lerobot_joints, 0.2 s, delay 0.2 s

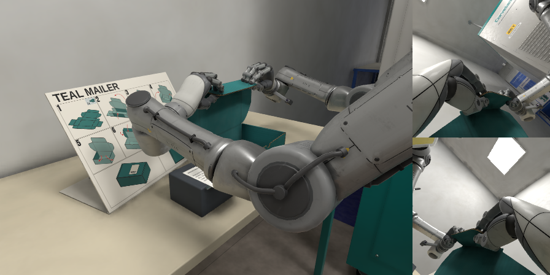R joints 32 13 28 68 118 -102 -85, 640 -191 234, 18 97 -18, -19 22 96, 0, tips 17 43 134, 25 58 135, 6 57 135, -12 55 131. L joints 35 10 -1 68 126 -81 -96, 648 -9 235, 10 -98 -19, 20 21 -96, 0, tips 17 -42 133, 24 -57 135, 6 -56 135, -12 -54 131. Torso joints 802. Base. Camera 252 580 372, 56 -75 -36, -81 -59 -1
{"right_j1.pos": 31.6, "right_j2.pos": 13.0, "right_j3.pos": 27.8, "right_j4.pos": 68.5, "right_j5.pos": 118.1, "right_j6.pos": -102.1, "right_j7.pos": -84.6, "right_grip.pos": 0, "right_thumb_x.pos": 17.3, "right_thumb_y.pos": 43.1, "right_thumb_z.pos": 134.0, "right_index_x.pos": 25.0, "right_index_y.pos": 58.3, "right_index_z.pos": 135.1, "right_middle_x.pos": 6.2, "right_middle_y.pos": 57.3, "right_middle_z.pos": 134.9, "right_ring_x.pos": -11.6, "right_ring_y.pos": 54.7, "right_ring_z.pos": 131.3, "left_j1.pos": 35.1, "left_j2.pos": 9.9, "left_j3.pos": -0.9, "left_j4.pos": 67.7, "left_j5.pos": 126.0, "left_j6.pos": -81.2, "left_j7.pos": -95.5, "left_grip.pos": 0, "left_thumb_x.pos": 17.2, "left_thumb_y.pos": -41.7, "left_thumb_z.pos": 133.5, "left_index_x.pos": 24.2, "left_index_y.pos": -57.2, "left_index_z.pos": 134.7, "left_middle_x.pos": 6.2, "left_middle_y.pos": -56.5, "left_middle_z.pos": 134.6, "left_ring_x.pos": -11.5, "left_ring_y.pos": -53.9, "left_ring_z.pos": 131.3, "t1.pos": 802.0, "forward.pos": 0.0, "left.pos": 0.0, "turn_left.pos": 0.0}

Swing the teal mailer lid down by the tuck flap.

{"right_j1.pos": 32.3, "right_j2.pos": 14.1, "right_j3.pos": 26.6, "right_j4.pos": 66.4, "right_j5.pos": 118.7, "right_j6.pos": -103.5, "right_j7.pos": -88.3, "right_grip.pos": 0, "right_thumb_x.pos": 17.6, "right_thumb_y.pos": 58.6, "right_thumb_z.pos": 128.7, "right_index_x.pos": 22.5, "right_index_y.pos": 48.8, "right_index_z.pos": 131.3, "right_middle_x.pos": 6.7, "right_middle_y.pos": 54.2, "right_middle_z.pos": 133.7, "right_ring_x.pos": -11.4, "right_ring_y.pos": 51.4, "right_ring_z.pos": 129.9, "left_j1.pos": 36.0, "left_j2.pos": 9.8, "left_j3.pos": -0.7, "left_j4.pos": 65.8, "left_j5.pos": 125.5, "left_j6.pos": -83.4, "left_j7.pos": -98.5, "left_grip.pos": 0, "left_thumb_x.pos": 17.2, "left_thumb_y.pos": -54.8, "left_thumb_z.pos": 128.6, "left_index_x.pos": 22.6, "left_index_y.pos": -47.8, "left_index_z.pos": 131.2, "left_middle_x.pos": 5.8, "left_middle_y.pos": -53.0, "left_middle_z.pos": 133.3, "left_ring_x.pos": -11.5, "left_ring_y.pos": -50.0, "left_ring_z.pos": 129.4, "t1.pos": 802.9, "forward.pos": -0.3, "left.pos": 0.1, "turn_left.pos": 0.0}
